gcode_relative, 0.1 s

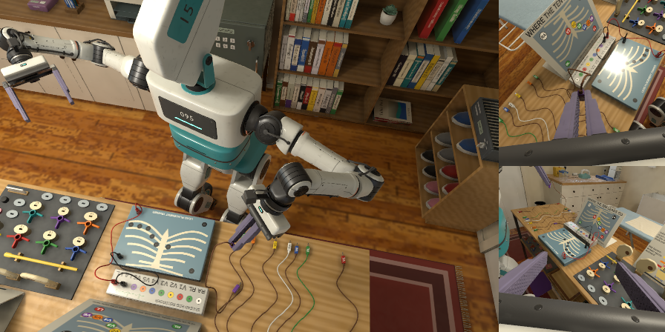R 309 -431 352, 42 79 -44, 88 -47 0, 128. L 399 312 323, 48 -31 -82, -54 -84 0, 11. Base. Camera 639 459 1145, -48 -24 -84, -47 88 2

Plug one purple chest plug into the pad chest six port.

T2 G91 G1 X2.2 Y-23.2 Z-6.9 A-0.7 B-1.1 C-2.2 S0.0
